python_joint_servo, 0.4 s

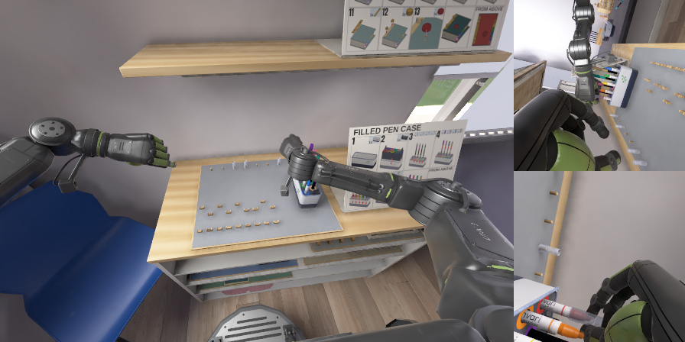R joints 62 42 -76 106 4 -75 13, 600 -234 148, 52 -69 -51, 81 59 2, 0, tips 19 30 125, 23 49 121, 5 42 108, -9 34 64, -20 35 59. L joints 70 60 -64 90 133 -63 -104, 515 196 223, 46 -43 -78, 38 89 -26, 5, tips 22 -31 124, 21 -64 125, 5 -37 69, -9 -34 64, -20 -36 59. Torso joints 395. Base. Camera 101 -9 585, 69 -9 -72, -13 -99 0
right.servo_j([1.089, 0.736, -1.326, 1.855, 0.063, -1.314, 0.232])
right.gripper.move(0.000)
right.move_thumb(0.019, 0.030, 0.125)
right.move_index(0.023, 0.049, 0.121)
right.move_middle(0.005, 0.042, 0.108)
right.move_ring(-0.009, 0.034, 0.064)
right.move_little(-0.020, 0.035, 0.059)
left.servo_j([1.218, 1.042, -1.124, 1.571, 2.324, -1.092, -1.815])
left.gripper.move(0.005)
left.move_thumb(0.022, -0.031, 0.124)
left.move_index(0.021, -0.064, 0.125)
left.move_middle(0.005, -0.037, 0.069)
left.move_ring(-0.009, -0.034, 0.064)
left.move_little(-0.020, -0.036, 0.059)
torso.move(0.395)
base.move(0.000, 0.000, 0.000)

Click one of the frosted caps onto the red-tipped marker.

right.servo_j([1.087, 0.737, -1.325, 1.864, 0.068, -1.324, 0.232])
right.move_thumb(0.024, 0.040, 0.123)
right.move_index(0.021, 0.042, 0.117)
right.move_middle(0.005, 0.043, 0.111)
right.move_ring(-0.009, 0.035, 0.064)
right.move_little(-0.019, 0.034, 0.060)
left.servo_j([1.218, 1.045, -1.123, 1.573, 2.325, -1.092, -1.815])
left.gripper.move(0.004)
left.move_index(0.022, -0.064, 0.126)
left.move_ring(-0.009, -0.033, 0.065)
left.move_little(-0.019, -0.035, 0.059)
